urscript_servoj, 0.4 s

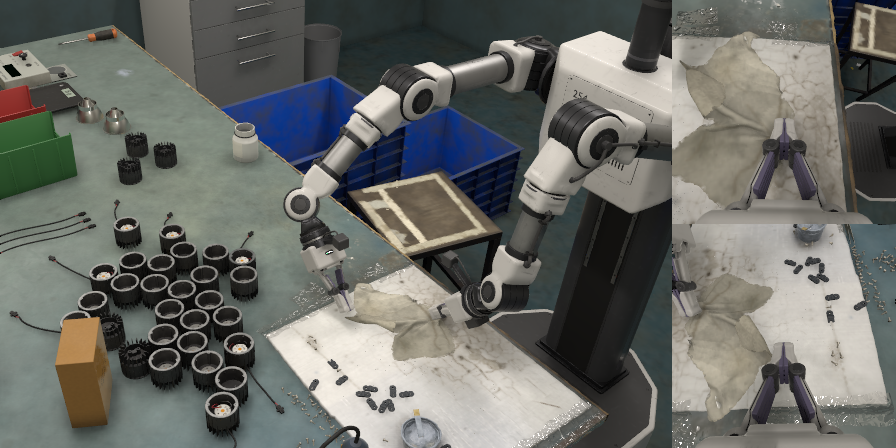R joints 99 1 50 52 -63 58, 706 -107 59, 0 71 -71, 100 0 0, 0. L joints 113 -17 95 89 -47 24, 540 -10 27, 0 -67 -74, -100 0 0, 0. Torso joints 619. Camera 1404 722 1060, -50 -63 -59, -80 60 4
servoj([1.7254, 0.0196, 0.8679, 0.9140, -1.0954, 1.0095]) # right
rq_move(255) # right
servoj([1.9640, -0.2980, 1.6613, 1.5583, -0.8131, 0.4223]) # left
rq_move(255) # left
set_torso([0.619])

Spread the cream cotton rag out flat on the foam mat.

servoj([2.0310, 0.0462, 1.3424, 0.8670, -0.9413, 0.9097]) # right
servoj([1.9569, -0.3003, 1.6550, 1.5579, -0.8063, 0.4245]) # left
